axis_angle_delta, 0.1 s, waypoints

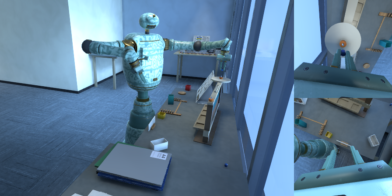R 322 -335 381, 25 40 -88, 84 -54 -1, 46. L 581 365 398, -1 2 -100, -95 -30 0, 15. Base. Camera 1222 -1307 744, -62 70 -35, 74 67 2

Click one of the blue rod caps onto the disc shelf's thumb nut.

right position: 0.1 0.0 0.0
left position: 0.1 -0.2 -2.5; rotation: -0.88 0.41 -0.24 0.5; gripper: 0.0
base: 0.0 0.0 -0.1
